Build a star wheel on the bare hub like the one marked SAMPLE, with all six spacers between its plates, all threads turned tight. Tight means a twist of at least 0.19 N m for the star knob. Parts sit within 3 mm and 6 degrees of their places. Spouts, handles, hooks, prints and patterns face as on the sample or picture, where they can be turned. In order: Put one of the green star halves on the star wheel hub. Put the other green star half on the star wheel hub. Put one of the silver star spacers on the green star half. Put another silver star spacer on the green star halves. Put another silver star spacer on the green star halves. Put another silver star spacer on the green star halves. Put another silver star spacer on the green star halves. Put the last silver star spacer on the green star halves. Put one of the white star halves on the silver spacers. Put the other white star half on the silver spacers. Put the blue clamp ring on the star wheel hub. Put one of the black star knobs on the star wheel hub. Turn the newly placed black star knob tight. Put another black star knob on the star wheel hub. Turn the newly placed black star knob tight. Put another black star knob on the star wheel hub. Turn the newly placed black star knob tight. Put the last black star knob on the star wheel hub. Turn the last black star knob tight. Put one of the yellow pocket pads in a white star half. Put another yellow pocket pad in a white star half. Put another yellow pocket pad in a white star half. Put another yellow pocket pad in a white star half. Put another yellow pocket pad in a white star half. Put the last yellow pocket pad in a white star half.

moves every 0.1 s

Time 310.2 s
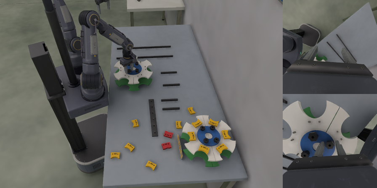C547 R474769554501600499420500439038e428652530 L427705655500600500566500576081e366646606

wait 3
R500500499
hold
hold
R500490498
R502481497500499500527
R513477490500495500500
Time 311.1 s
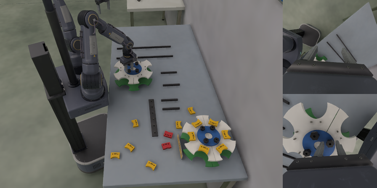C547 R475765554501600499421500439038e426650527 L427705655500600500566500576081e366646606

R528479481500491500500
R543487473501487500500
R550498468500484500500
R552504466500483500500
